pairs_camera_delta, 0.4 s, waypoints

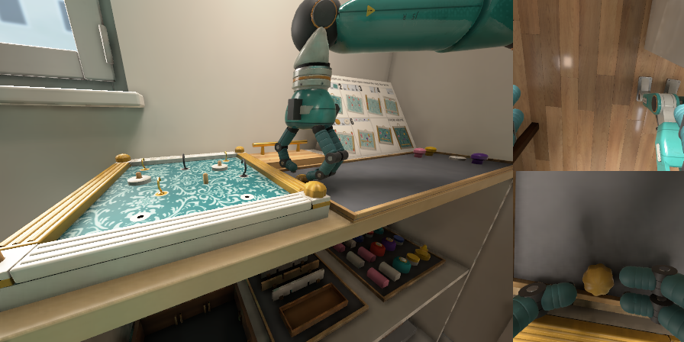R 88 8 325, 0 95 30, 62 23 -75, 32, tips 0 -25 129, 12 24 131, -12 24 131. L -457 -21 -35, -6 97 25, 91 -5 41, 126, tips 0 75 145, 12 -74 147, -12 -74 147. Base. Head -23 17. Camera 924, 0 -96 -29

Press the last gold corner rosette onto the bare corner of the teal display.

R: position x=+0 y=+11 z=+3 rotation rx=+0.0 ry=+0.0 rz=+0.1 thumb thumb_x=+0 thumb_y=+0 thumb_z=+0 index index_x=+0 index_y=+0 index_z=+0 middle middle_x=+0 middle_y=+0 middle_z=+0 | L: position x=+0 y=+0 z=+0 grip=-1 | base forward=+0 left=+0 turn_left=+0.0 | head pan=+0.1 tilt=+0.0
